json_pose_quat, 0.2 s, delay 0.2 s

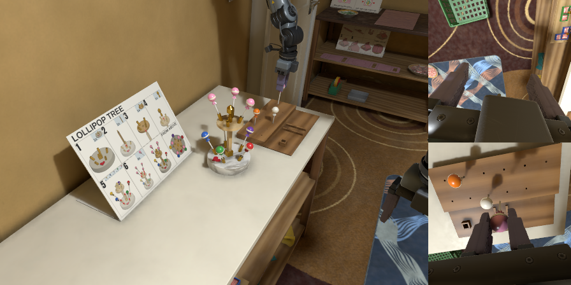R 24 -409 190, 0 -8 -100, -96 -28 2, 27. L 534 285 308, 0 0 -100, 0 -100 0, 94. Base. Camera 1113 354 814, -56 -60 -57, -73 68 1
{"right": {"position": [0.024, -0.409, 0.190], "rotation": [0.031, 0.800, -0.599, 0.023], "gripper": 0.027}, "left": {"position": [0.534, 0.285, 0.308], "rotation": [0.000, -1.000, 0.000, 0.000], "gripper": 0.094}, "base": [0.000, 0.000, 0.000]}

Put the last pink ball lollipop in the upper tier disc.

{"right": {"position": [0.088, -0.394, 0.261], "rotation": [0.057, 0.804, -0.591, 0.005], "gripper": 0.000}, "left": {"position": [0.534, 0.285, 0.309]}}
